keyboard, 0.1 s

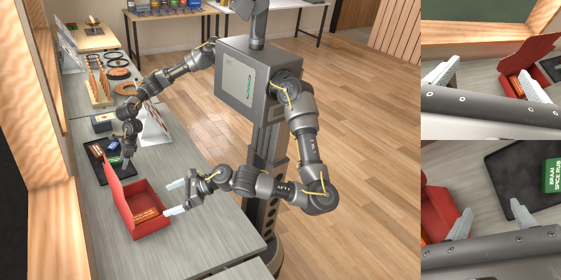R -413 998 1219, -31 94 -12, -35 0 94, 70. L -120 770 748, -89 46 -3, -4 0 100, 110. Base. Camera 1125, 1 57 82, 100 -3 0

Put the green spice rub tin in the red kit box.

R> a13 f3 w19 e1 z10
